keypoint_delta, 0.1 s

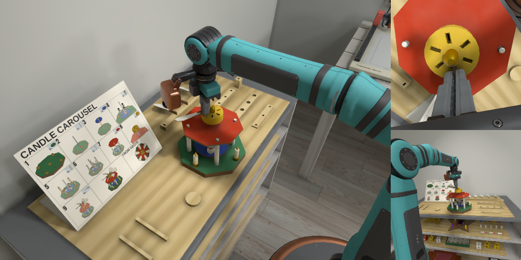R 33 614 725, 3 100 2, 45 0 -89, 3. Base. Camera 834, 0 70 72, 100 0 0

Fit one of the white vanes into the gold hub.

R499509499504500495500500504 B500500500
